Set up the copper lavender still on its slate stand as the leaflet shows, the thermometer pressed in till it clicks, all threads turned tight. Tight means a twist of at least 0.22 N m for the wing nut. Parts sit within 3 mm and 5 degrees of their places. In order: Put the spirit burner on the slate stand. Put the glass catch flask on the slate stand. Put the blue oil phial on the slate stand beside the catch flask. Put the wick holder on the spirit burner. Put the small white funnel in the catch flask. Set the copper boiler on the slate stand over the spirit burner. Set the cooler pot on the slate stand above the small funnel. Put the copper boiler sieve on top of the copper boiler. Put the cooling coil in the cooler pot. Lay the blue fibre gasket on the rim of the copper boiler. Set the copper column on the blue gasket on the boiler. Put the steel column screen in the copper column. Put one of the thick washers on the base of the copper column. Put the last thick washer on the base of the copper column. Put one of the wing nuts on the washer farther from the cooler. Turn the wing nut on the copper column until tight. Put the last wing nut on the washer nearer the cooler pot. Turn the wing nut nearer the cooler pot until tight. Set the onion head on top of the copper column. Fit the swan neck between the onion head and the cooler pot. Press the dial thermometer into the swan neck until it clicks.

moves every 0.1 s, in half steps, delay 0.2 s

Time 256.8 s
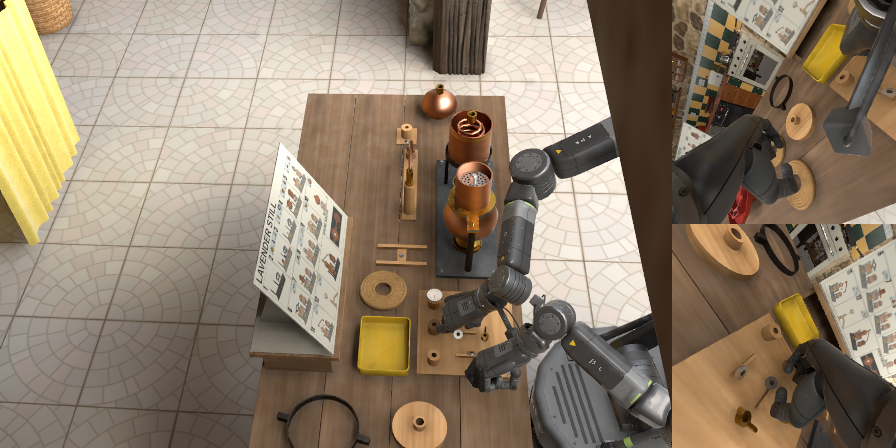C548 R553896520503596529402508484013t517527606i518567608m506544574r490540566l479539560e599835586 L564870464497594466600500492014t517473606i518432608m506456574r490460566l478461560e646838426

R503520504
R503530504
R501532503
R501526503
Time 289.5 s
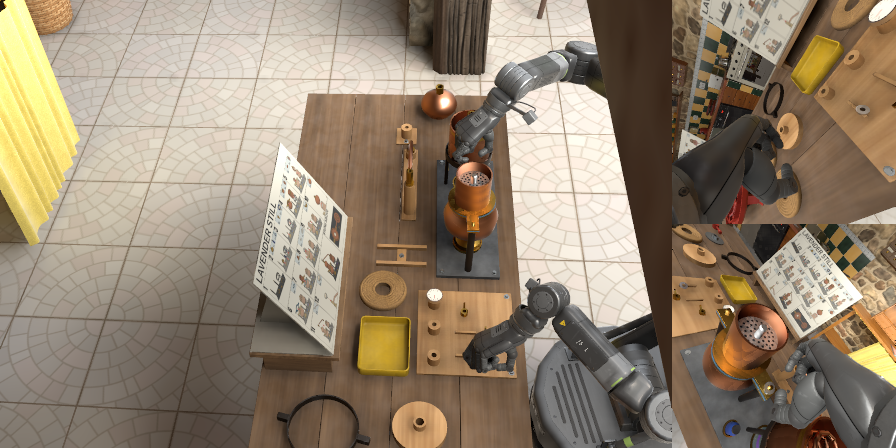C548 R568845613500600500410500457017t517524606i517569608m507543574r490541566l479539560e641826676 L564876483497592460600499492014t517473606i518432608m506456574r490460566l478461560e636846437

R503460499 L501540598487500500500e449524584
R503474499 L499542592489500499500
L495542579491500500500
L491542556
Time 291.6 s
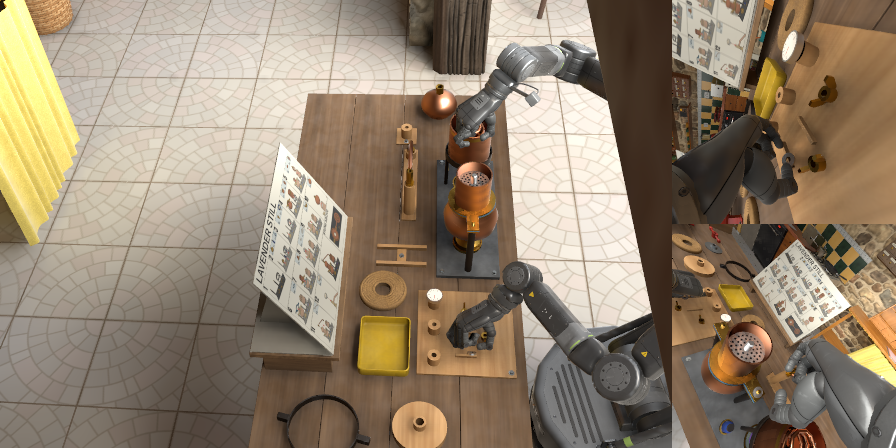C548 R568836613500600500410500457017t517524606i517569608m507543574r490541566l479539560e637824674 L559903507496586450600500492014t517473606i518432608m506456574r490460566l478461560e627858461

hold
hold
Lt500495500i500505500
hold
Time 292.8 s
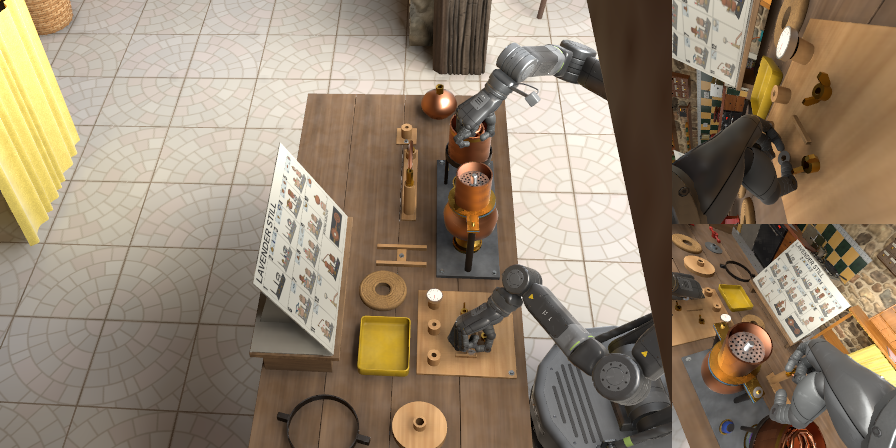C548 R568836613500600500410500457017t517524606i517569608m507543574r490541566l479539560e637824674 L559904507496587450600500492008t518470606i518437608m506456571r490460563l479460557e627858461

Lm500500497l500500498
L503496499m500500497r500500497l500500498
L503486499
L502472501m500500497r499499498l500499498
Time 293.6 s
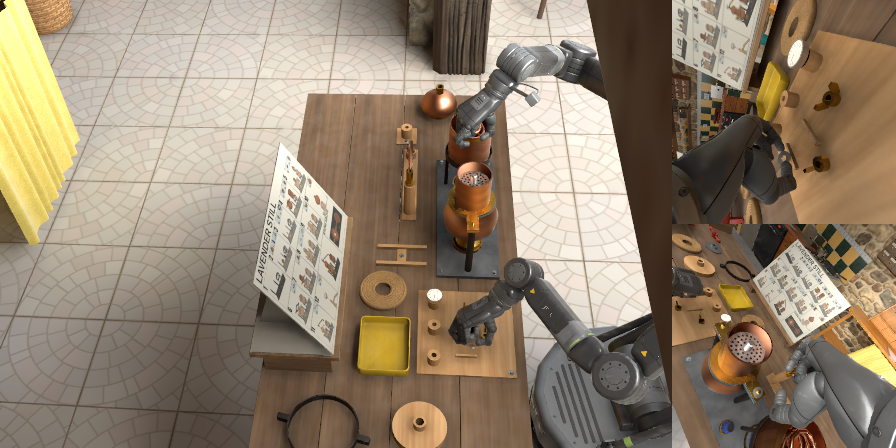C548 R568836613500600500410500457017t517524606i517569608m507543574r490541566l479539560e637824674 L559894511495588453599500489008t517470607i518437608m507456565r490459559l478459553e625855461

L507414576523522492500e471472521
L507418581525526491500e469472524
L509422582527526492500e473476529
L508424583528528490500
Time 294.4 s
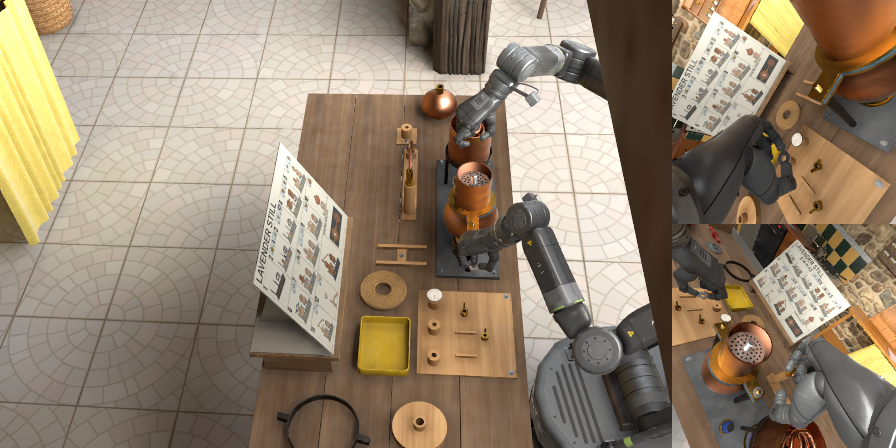C548 R568836613500600500410500457017t517524606i517569608m507543574r490541566l479539560e637824674 L562862546496599487589497454008t517470607i518437608m507455564r490458558l478459552e614845474

L509446586516514495500
L508464579511510497500
L505490559
L506516537
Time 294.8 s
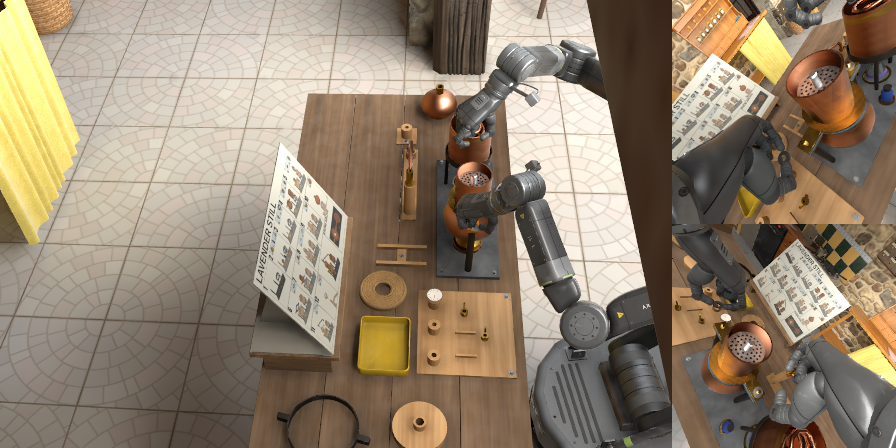C548 R568836613500600500410500457017t517524606i517569608m507543574r490541566l479539560e637824674 L564851565500600499583499444008t517470607i518437608m507455564r490458558l478459552e610841487

L505524516
L503522504
L501512498
hold
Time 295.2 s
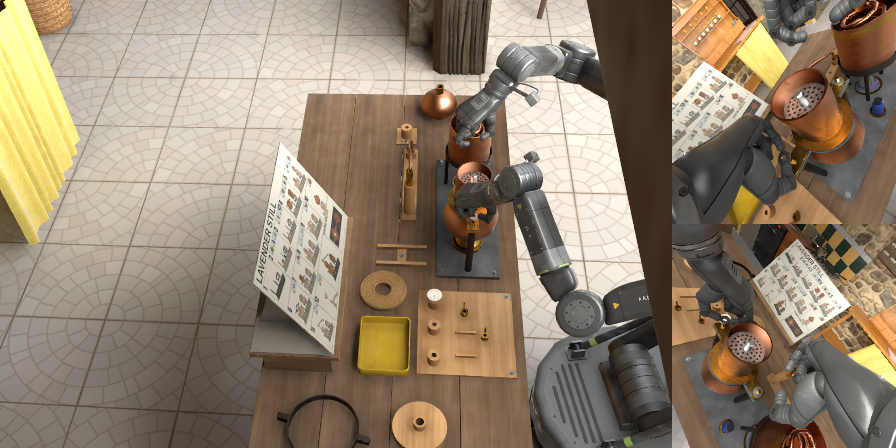C548 R568836613500600500410500457017t517524606i517569608m507543574r490541566l479539560e637824674 L564856570500600500582500443008t517470607i518437608m507455564r490458558l478459552e610842491

hold
hold
L502498496
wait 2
L503498499
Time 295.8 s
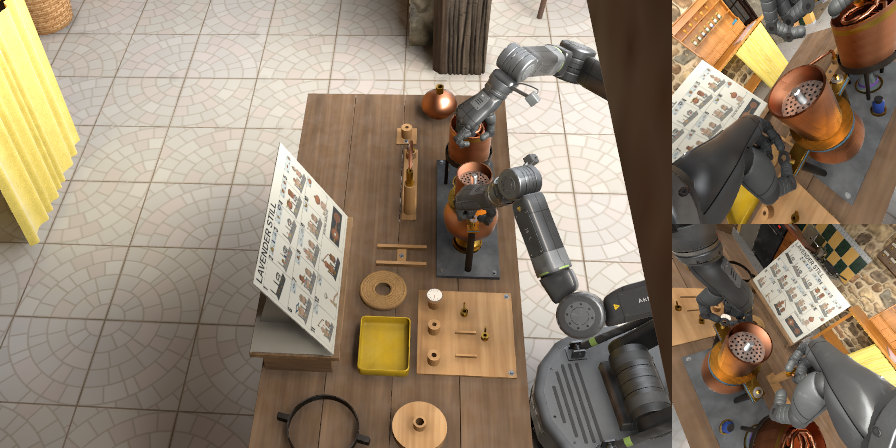C548 R568836613500600500410500457017t517524606i517569608m507543574r490541566l479539560e637824674 L564856570500600500582500443008t517470607i518437608m507455564r490458558l478459552e610843490

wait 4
L504496497
hold
hold
hold
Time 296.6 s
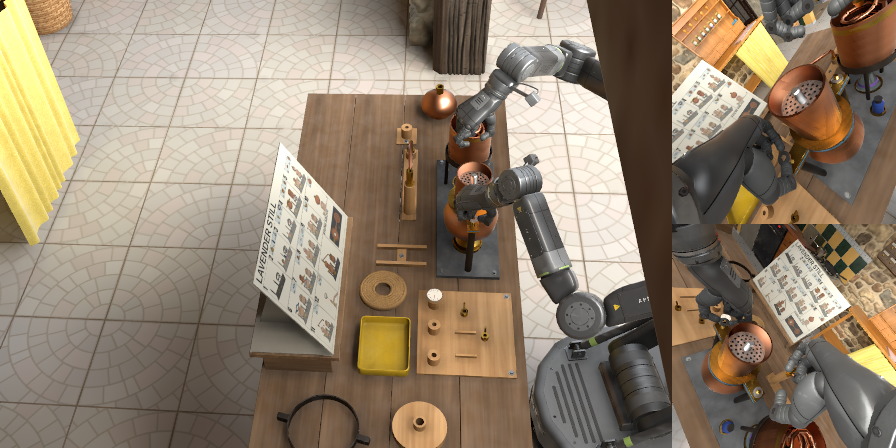C548 R568836613500600500410500457017t517524606i517569608m507543574r490541566l479539560e637824674 L564856570500600500582500443008t517470607i518437608m507455564r490458558l478459552e611843490

L501500498
L501504498
L502508496
L502508496
L503506499
L503504499
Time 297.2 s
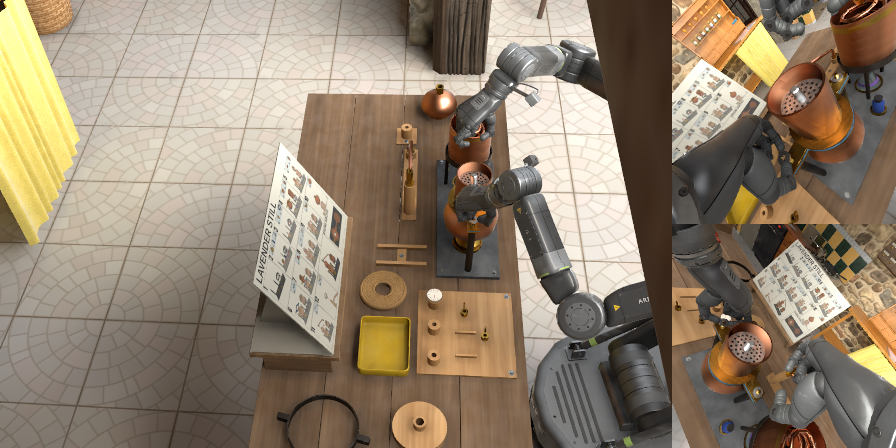C548 R568836613500600500410500457017t517524606i517569608m507543574r490541566l479539560e637824674 L564858570500600500582500443008t517470607i518437608m507455564r490458558l478459552e611844490

L503502499
L504502497
hold
hold
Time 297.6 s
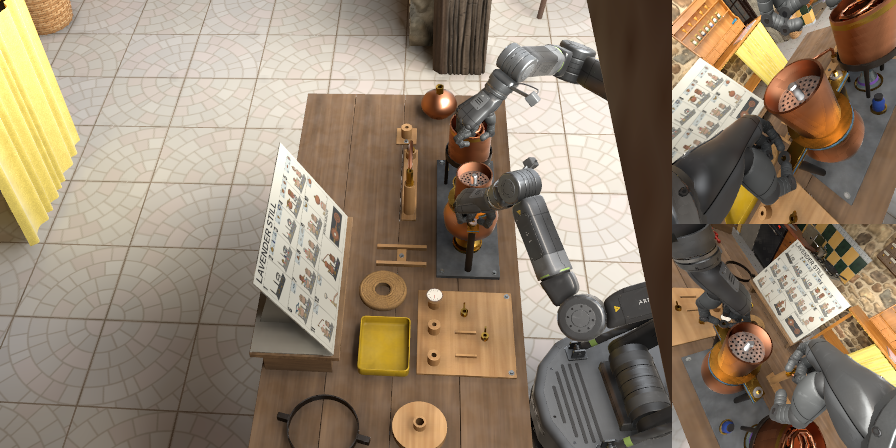C548 R568836613500600500410500457017t517524606i517569608m507543574r490541566l479539560e637824674 L564859570500600500582500443008t517470607i518437608m507455564r490458558l478459552e611844490

hold
L501498498t500498499i500502499
Lt500500501i500501500
L503500499t500501500i500499500
Lt500502500i500498500
Lt500503499i500497500
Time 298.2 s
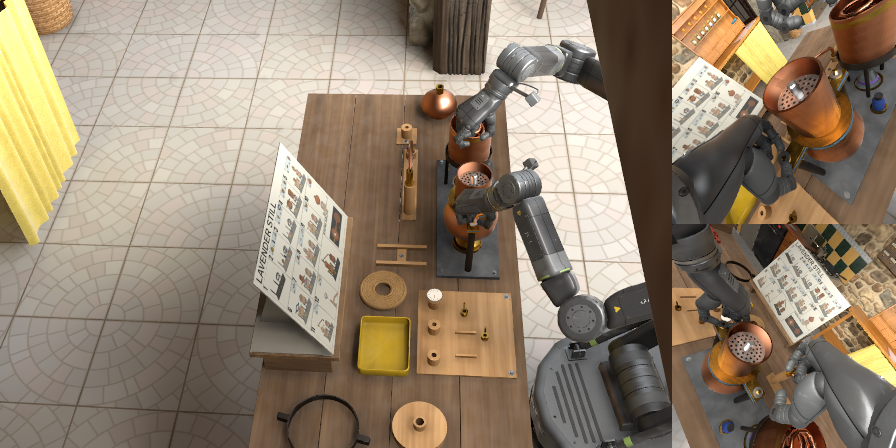C548 R568836613500600500410500457017t517524606i517569608m507543574r490541566l479539560e637824674 L564859570500600500582500443009t517470607i518438608m507455564r490458558l478459552e611845490

Lt499505500i499494500m500501504r500500502l500501502
Lm500500506l501502505
Lt500502500m500500506r500501506
Lm500500506l500500503
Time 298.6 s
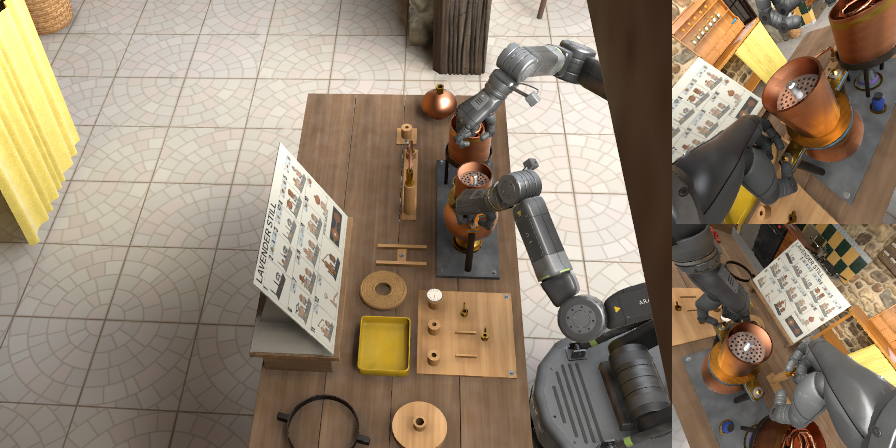C548 R568836613500600500410500457017t517524606i517569608m507543574r490541566l479539560e637824674 L564859570500600500582500443016t517475607i517432608m507456567r490458559l478460554e611845490

Li500500499r500501505l500500502
Lm500501503r500500502l500500502
Lr500500502
L501500498
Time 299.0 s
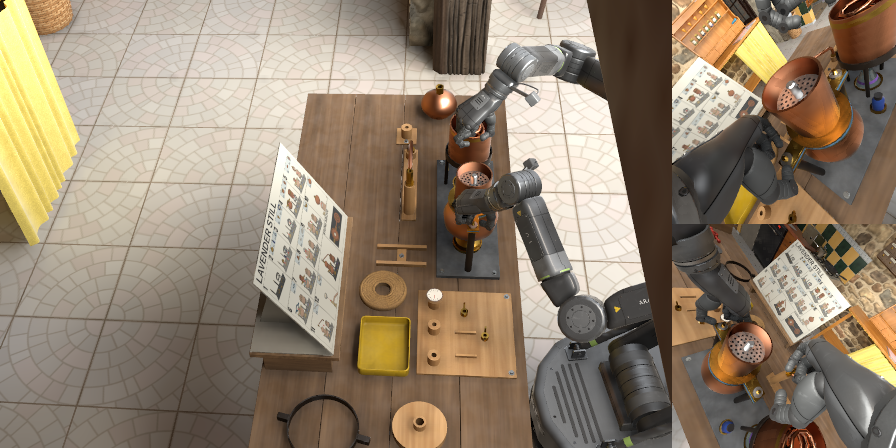C548 R568836613500600500410500457017t517524606i517569608m507543574r490541566l479539560e637824674 L564859570500600500582500443016t517475607i517431607m507457574r490460565l478460559e611845490

hold
hold
hold
Rt501500501i500501502
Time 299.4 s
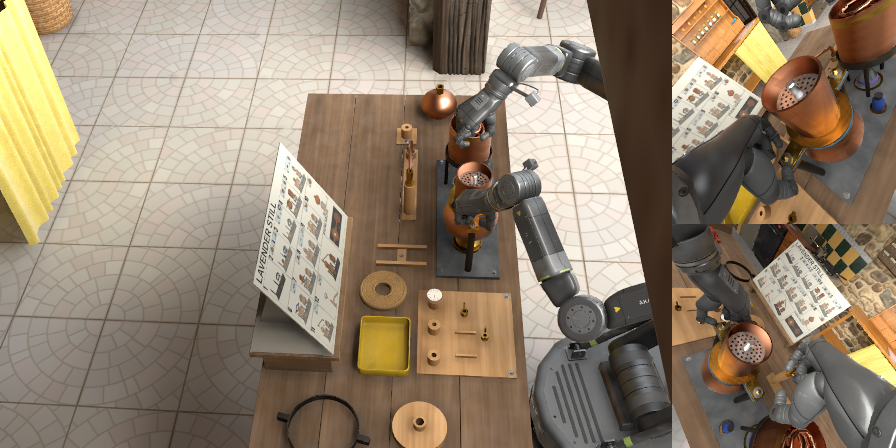C548 R568836613500600500410500457017t517524607i517570609m507543574r490541566l479539560e637824674 L564860570500600500582500443016t517475607i517431607m507457574r490460566l478460559e611845490

Rt501495509i498508511
Rt502481517i497522517
Rt499470516i499529513
Rt498470508i501524505
Ri501512500
Rt498492499i500507499
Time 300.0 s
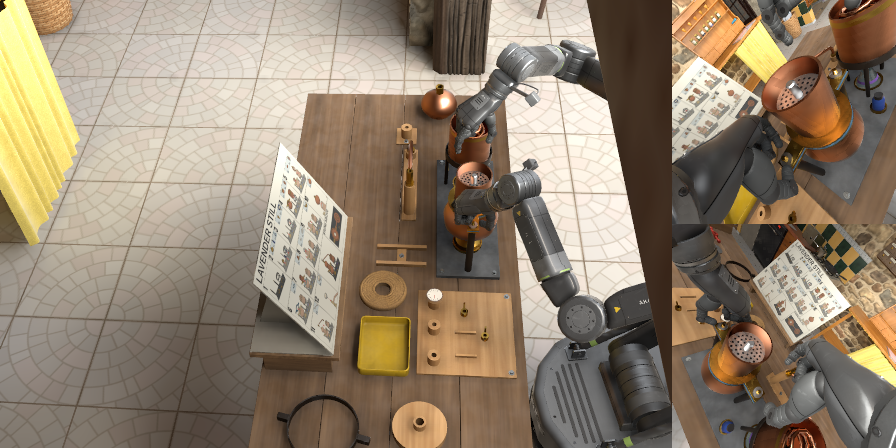C548 R568836613500600500410500457064t517493624i515601625m507543574r490541566l479539560e637824674 L564860570500600500582500443016t517475607i517431607m507457574r490460566l478460559e611845490

Rt499497499
hold
hold
Rt500507502i500495502 L504486497
Rt500513502i500489502 L503474495
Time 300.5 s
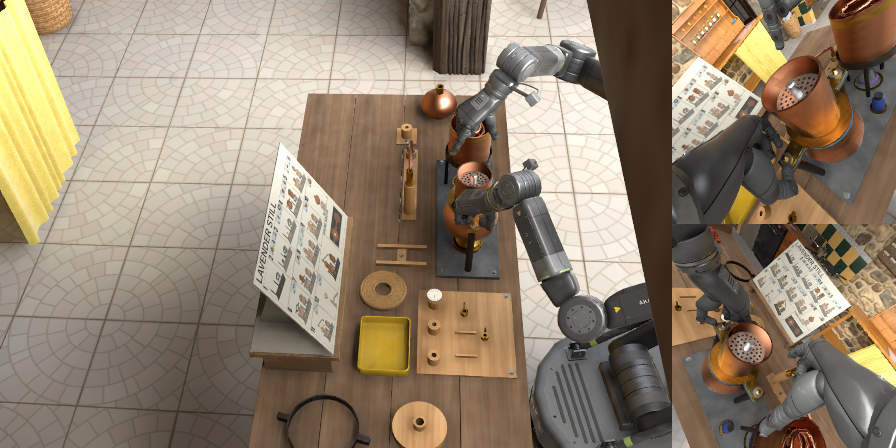C548 R568836613500600500410500457072t515488623i515606624m507543574r490541566l479539560e637824674 L564860570500600500582500443016t517475607i517431607m507457574r490460566l478460559e611845490

Rt500514501i500489501 L503464486500496500500
Ri500488500 L504464471500490500500
Ri500489500 L507478443502480501500e498492461
Ri500488500 L510500421501470503500e502492431
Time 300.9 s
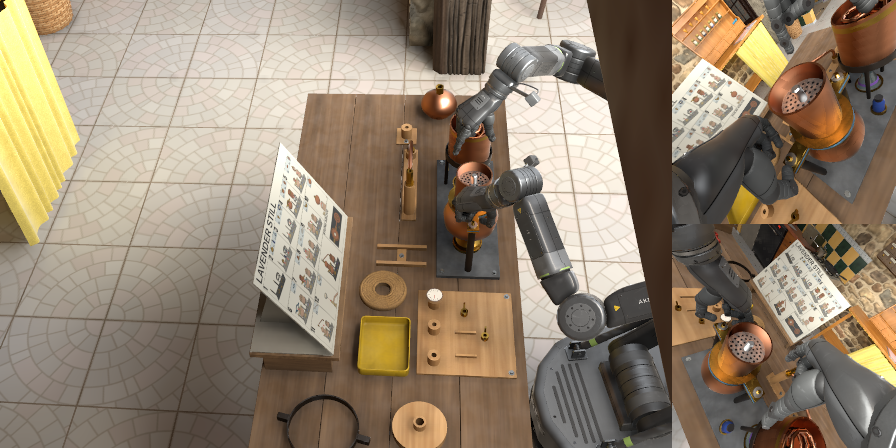C548 R568836613500600500410500457051t515502626i515593625m507543574r490541566l479539560e637824674 L564854567500600500584500446016t517475607i517431607m507457574r490460566l478460559e610842489

Rt500501498i500488500 L510518408499458502500e507490418
Rt500507500i500495500 L510528408500452500500e511494427
Rt500511500i500495500 L510536413500450500500e519510442
Rt500511500i500497500 L510538417499450502500e525524457
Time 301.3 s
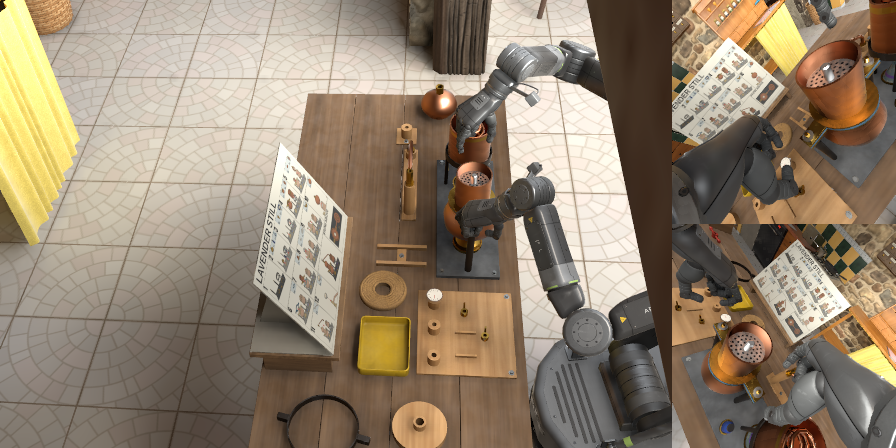C548 R568836613500600500410500457042t515504624i515580625m507543574r490541566l479539560e637824674 L566856552499600500594501467016t517475607i517431607m507457574r490460566l478460559e612841473

Rt499500500i500496500 L511542420499448502500e528528465
Rt500511499i501485498m500500499r500500498l500500498 L510544421499450502500
Rt500502500i500499500m500500501r500499500l500501500 L509552419499450502500
Rt500504500i500503500l500500501 L509558423499454502500
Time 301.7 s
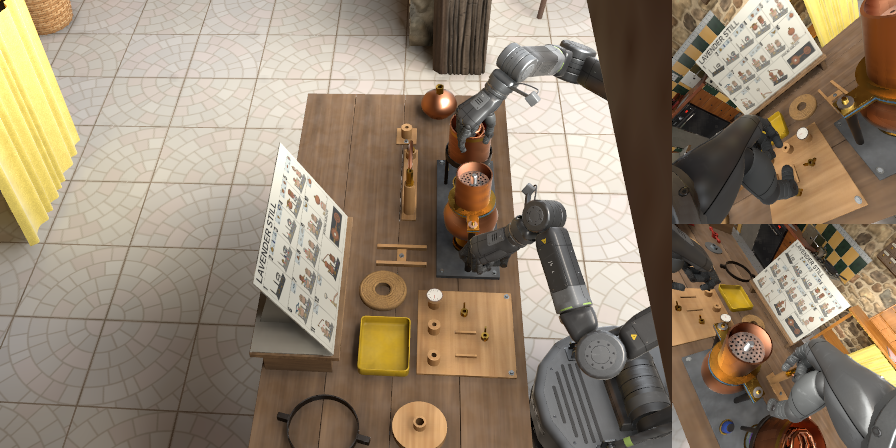C548 R568836613500600500410500457029t515514625i515573625m507543574r490541566l479539559e637824674 L568866533497600500600503508016t517475607i517431607m507457574r490460566l478460559e618847465

Rr500500501l500500501 L508560438500462500500
L505554455500472500500
L503540477500484500500
L503528490499492502500
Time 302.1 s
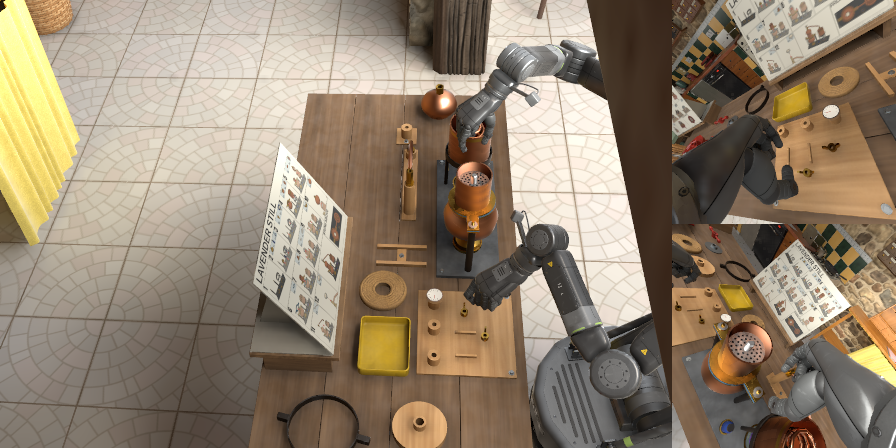C548 R568836613500600500410500457027t515518625i515576625m507543575r490540566l479539560e637824674 L569876521497600499594503533016t517475607i517431607m507457574r490460566l478460559e625854460

hold
L501502498500498500500
hold
hold
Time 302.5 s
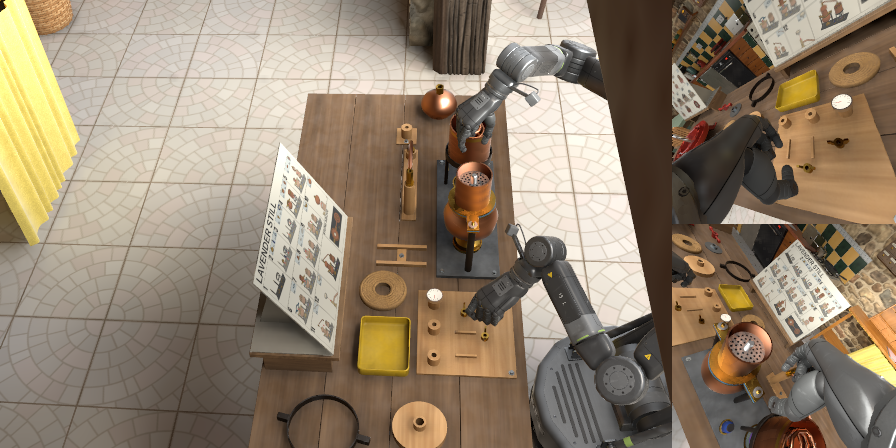C548 R568836613500600500410500457027t515518625i515576625m507543575r490540566l479539560e637824674 L569882519496600499592504539016t517475607i517431607m507457574r490460566l478460559e626855460

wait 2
Li500500501
Lt500502504i499496506
Lt501511513i498485515
Lt501524517i498472516
Lt498531512i499469509
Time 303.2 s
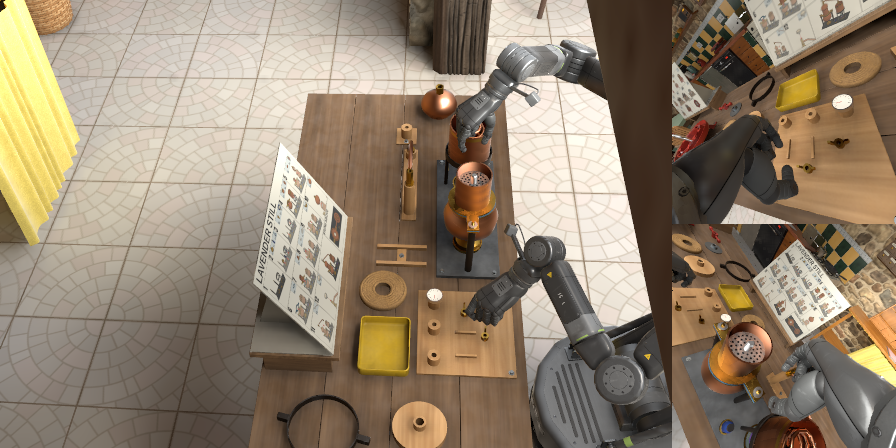C548 R568836613500600500410500457027t515518625i515576625m507543575r490540566l479539560e637824674 L569882519497600499592503539022t517478612i516426615m507457574r490460566l478460559e626855460

Lt500526504
Lt498515499
hold
hold
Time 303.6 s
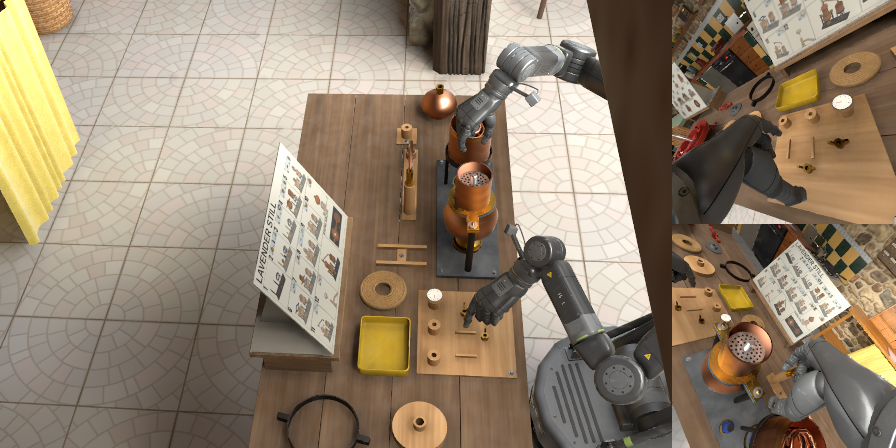C548 R568836613500600500410500457027t515518625i515576625m507543575r490540566l479539560e637824674 L569882519497600499592503539067t517509624i515395624m507457574r490460566l478460559e626855460

Lt499501500
hold
hold
L503498499t500499500
L505504503t500494502i500506502
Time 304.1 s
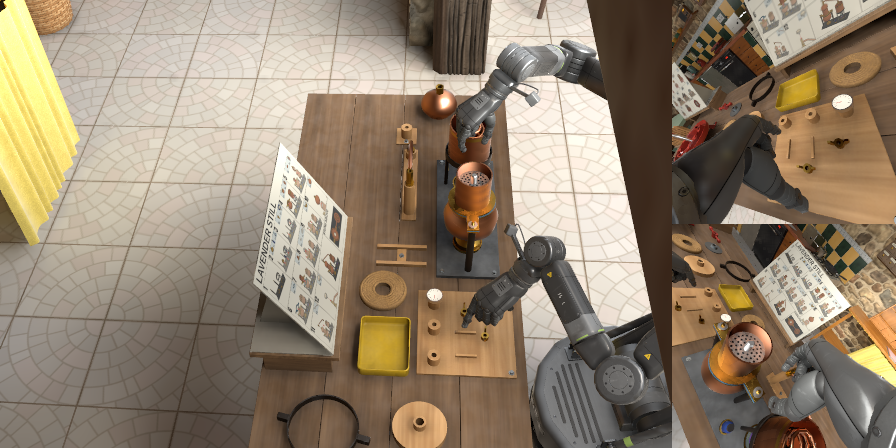C548 R568836613500600500410500457027t515518625i515576625m507543575r490540566l479539560e637824674 L569882519497600499592503539072t515513623i515395624m507457574r490460566l478460559e626855460

L505512507t500489502i500511502
L506526510t500484501i500512501
L507536508t500488500i500511500e505510503
L503538499t500491499i500509499
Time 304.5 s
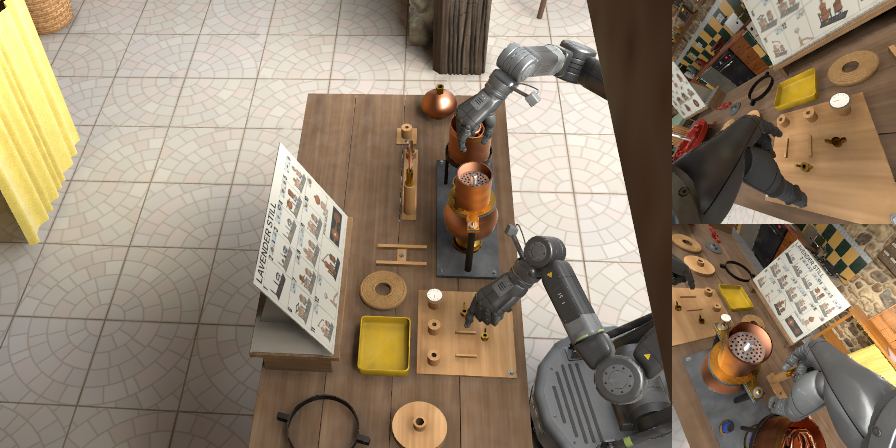C548 R568836613500600500410500457027t515518625i515576625m507543575r490540566l479539560e637824674 L569885520497600499592503539055t515502625i515405626m507457574r490460566l478460559e627857461

L498532487t500491500i500511500
L498524487t500487500i500512500
L498514490t500495500i500504500
L499506493t500485498i501513498m500500498r500500498l500500499
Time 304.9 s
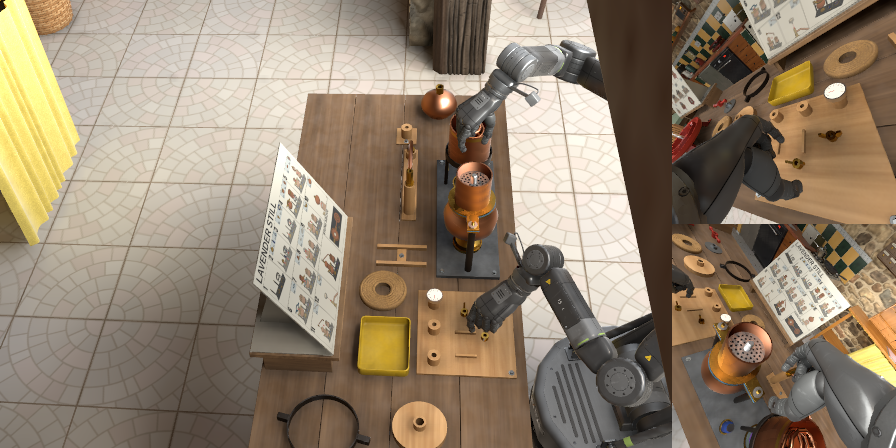C548 R568836613500600500410500457027t515518625i515576625m507543575r490540566l479539560e637824674 L569892519497600499592503539036t515489625i515418625m507457574r490460566l478460559e629859459

Lt499500500i500503500m500500501r500501500l500501500
Lt500498500m500500501r500500501
Lr500500501
hold
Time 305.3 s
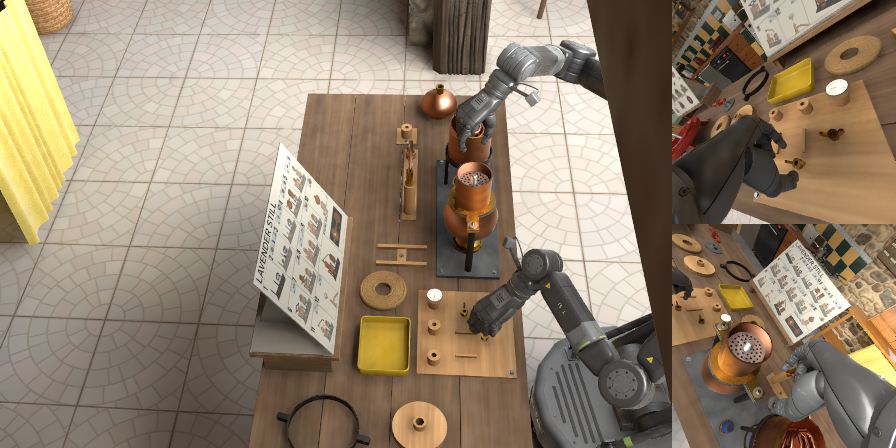C548 R568836613500600500410500457027t515518625i515576625m507543575r490540566l479539560e637824674 L569893519497600499592503539027t515483624i515424625m507457574r490460566l478461559e629859459

L501504498t500496500i500505500
L501514498t500495500
L502524496t500495500i500505500
L502532496t500496500i500505500
L502530496t500496500i500505500
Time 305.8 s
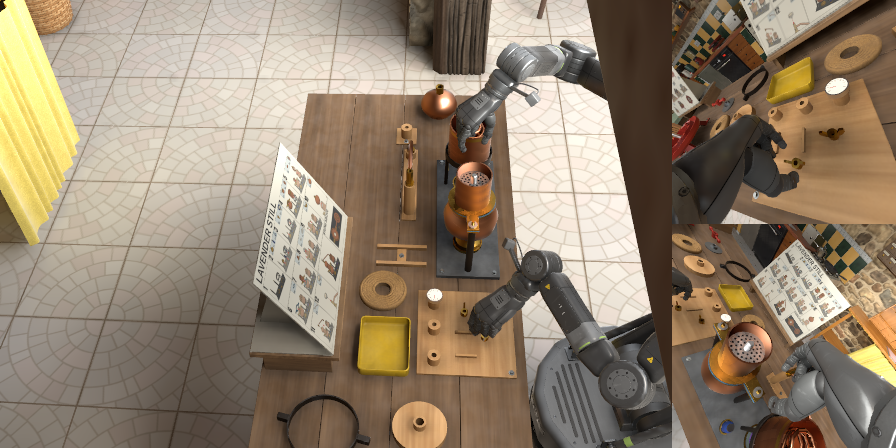C548 R568836613500600500410500457027t515518625i515576625m507543575r490540566l479539560e637824674 L569895519497600499592503539021t515479624i515428625m507457574r490460566l478461559e630860459

L501522498t500496500i500505500
L501510498t500496500i500505500
Lt500496500i500505500
L501500498t500496500i501506500
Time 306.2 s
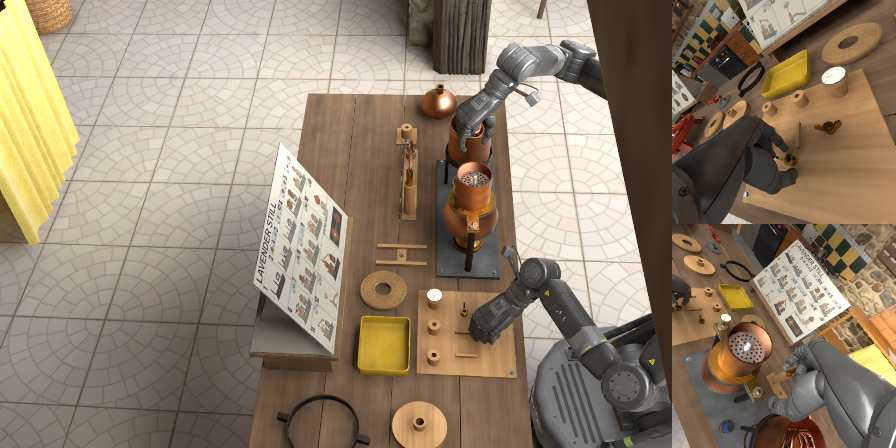C548 R568836613500600500410500457027t515518625i515576625m507543575r490540566l479539560e637824674 L569901518497600499592503539013t515474624i515434626m507457574r490460566l478461559e632862459

Lt500495500i501506500
L501500498t500495500i501506500
Lt500495500i500506500
Lt500496499i500504499
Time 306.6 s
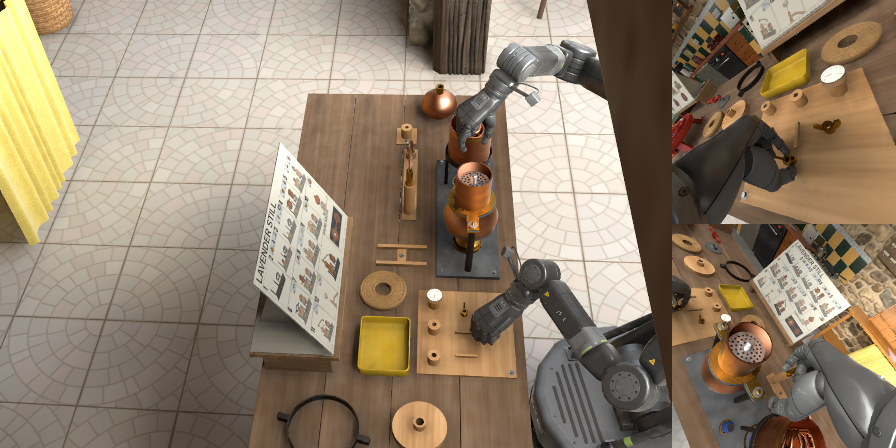C548 R568836613500600500410500457027t515518625i515576625m507543575r490540566l479539560e637824674 L569901518497600499592503539007t515471625i516440626m507457574r490460566l478461559e632862459

Lt500491497i501509496m500500498r500500498l501499499
Lt501485495i502514494m500500497r500500497l501499497
hold
Lt501484495i502513495m500500497r500500497
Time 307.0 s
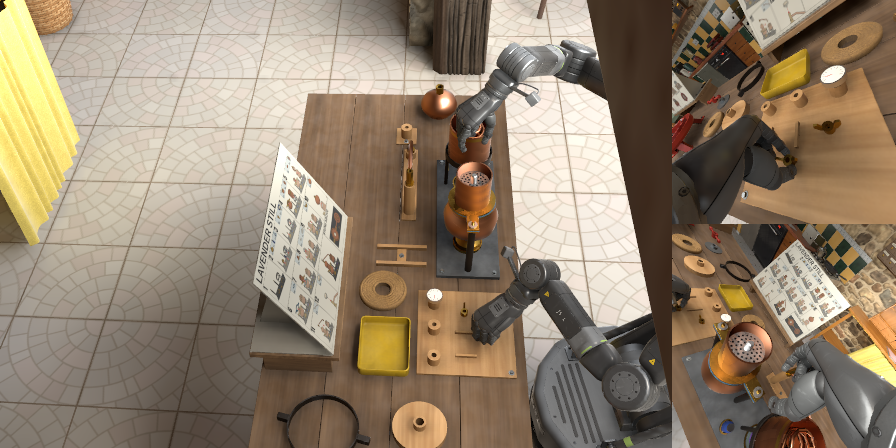C548 R568836613500600500410500457027t515518625i515576625m507543575r490540566l479539560e637824674 L569901518497600499592503539006t515470625i516442625m507457574r490460565l479461559e632862459

Lm500500497r500500497l500500498
Lt501485496m500500497l500500498
Li502514495m500500497r500500497l500499498
hold
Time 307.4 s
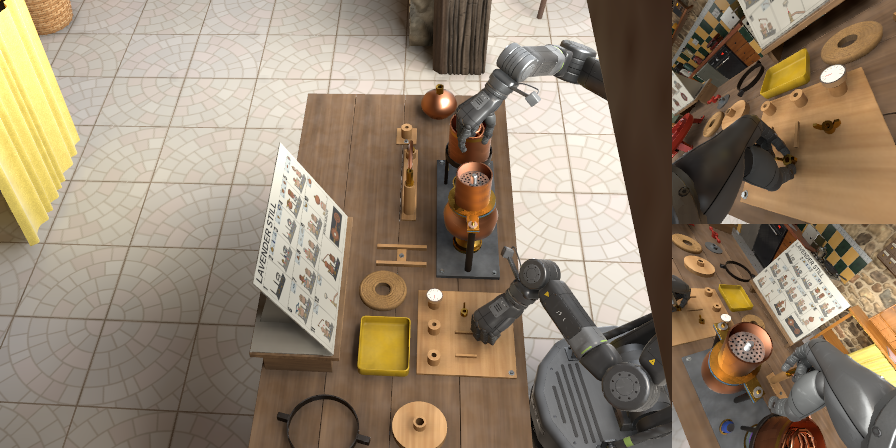C548 R568836613500600500410500457027t515518625i515576625m507543575r490540566l479539560e637824674 L569901518497600499592503539005t515469624i516442625m507456569r490460561l479460555e632862459

Lm500500497r500499497l500499498
hold
L503498499m500500497r500499498l500499498
L503488499
L501472503m500499498r499499499l500499498
L498446512500508500500e478478502
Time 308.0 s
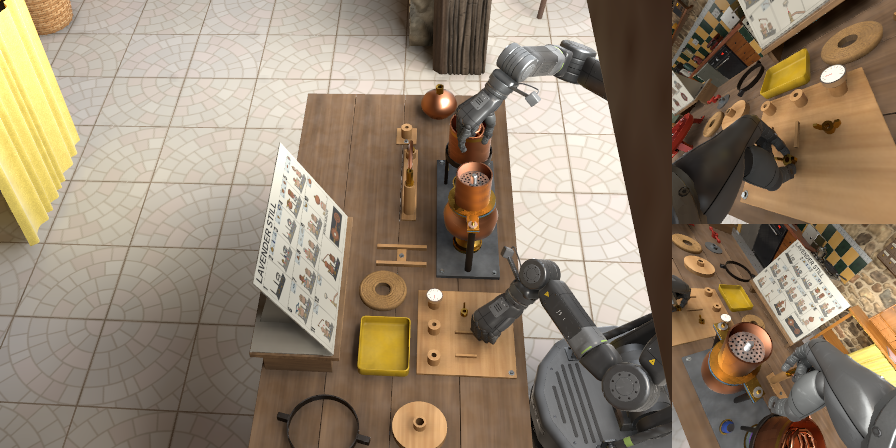C548 R568836613500600500410500457027t515518625i515576625m507543575r490540566l479539560e637824674 L569900518497600499592503539005t515469624i516442625m507456565r490459557l478458552e632862459

L499428527500518500500e469468504
L496414546500532500500m500499499r500499499
L496410559500542500500
L495414565500548500500
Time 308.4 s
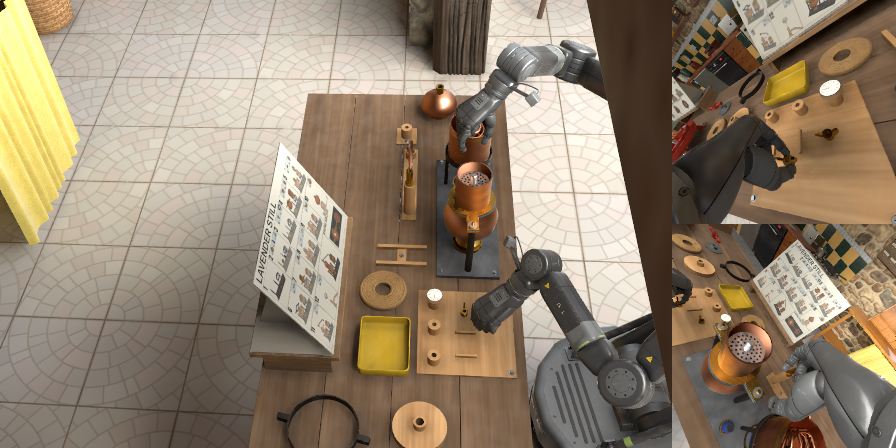C548 R568836613500600500410500457027t515518625i515576625m507543575r490540566l479539560e637824674 L568889523497600499595503531006t515469624i516442625m507455564r490458557l478458551e626856460

L494418567500550500500
L494424567500552500500
L494426567500552500500
L496428568502550501500e465454527
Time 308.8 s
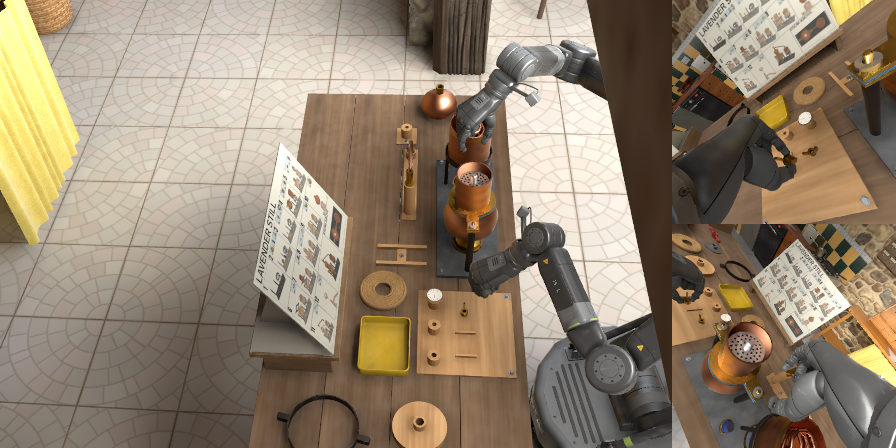C548 R568836613500600500410500457027t515518625i515576625m507543575r490540566l479539560e637824674 L567870538497600500600503492006t515469624i516442625m507454563r490457556l478458551e618848465

L496426572502550501500
L494428576502548501500
L494430580503542499500
L495438579503532499500
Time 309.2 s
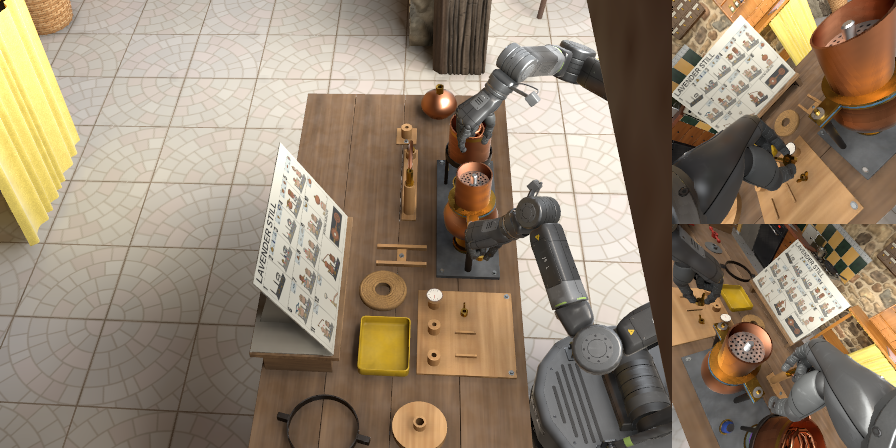C548 R568836613500600500410500457027t515518625i515576625m507543575r490540566l479539560e637824674 L565857552497600501592503461006t515469624i516442625m507454563r490457556l478458551e611838472

L496456568500518500500
L497488548
L499514531502502501500
L500524513
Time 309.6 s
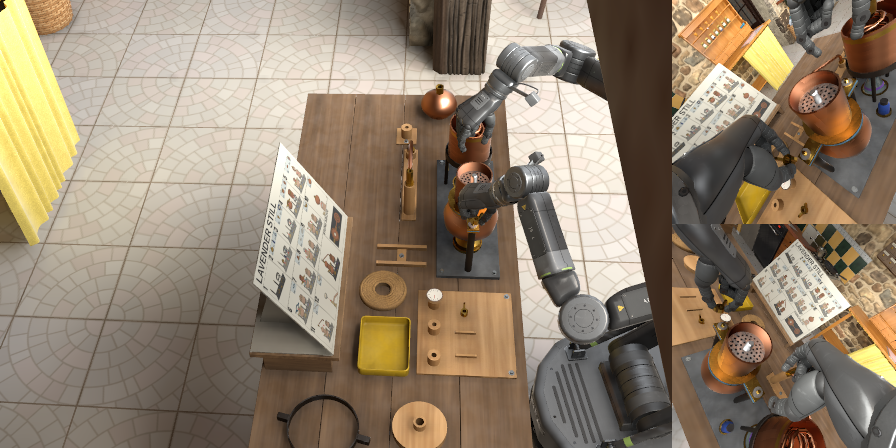C548 R568836613500600500410500457027t515518625i515576625m507543575r490540566l479539560e637824674 L564847568498600501582503443006t515469624i516442625m507454563r490457556l478458551e606831485

L501520503
L504512497
L504504497
hold
